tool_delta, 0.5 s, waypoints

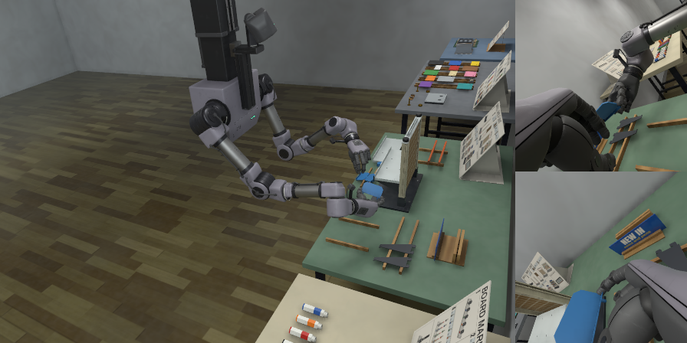R 364 921 1362, 34 13 93, 84 41 -36, 52, tips 14 0 125, 24 88 126, 5 45 63, -12 43 55, -28 41 50. L 349 890 1517, 9 89 -44, -16 45 88, 20, tips 15 -30 124, 22 -64 125, 5 -64 125, -11 -40 66, -27 -38 60. Base. Camera 1095, -5 49 87, 99 10 0

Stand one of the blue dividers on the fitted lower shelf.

R500500500500500500485t503523500i498479499r500500500l500500500 L497399503511516529499t500500500i500500500m500500500r500500499l500501499 B500500500
